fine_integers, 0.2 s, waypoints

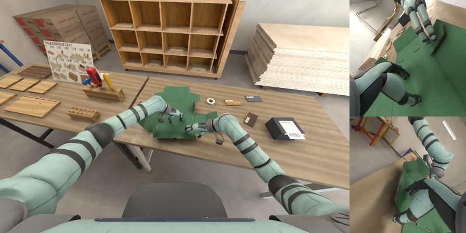R 418 -101 37, 7 20 -98, 30 93 21, 61, tips 13 3 105, 19 78 105, 3 76 105. L 528 -4 15, 0 0 -100, -31 95 0, 52, tips 13 -9 104, 17 -73 105, 4 -73 105. Base. Head 0 49. Camera 89 -1 608, 62 0 -78, 0 -100 0
41791,-10109,3713,4752,30514,3277,6113,1274,327,10472,1860,7790,10540,343,7610,10519,52767,-428,1452,-4928,31015,-32,5202,1306,-865,10429,1702,-7315,10528,369,-7340,10465,0,0,0,10,8539

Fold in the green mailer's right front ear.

44452,-11865,7188,5789,30250,3396,6030,1286,331,10474,1927,7598,10539,344,7604,10511,52658,-170,129,-4882,31030,-4,5734,1301,-519,10471,1798,-7466,10572,370,-7445,10459,-3,13,1,16,8540
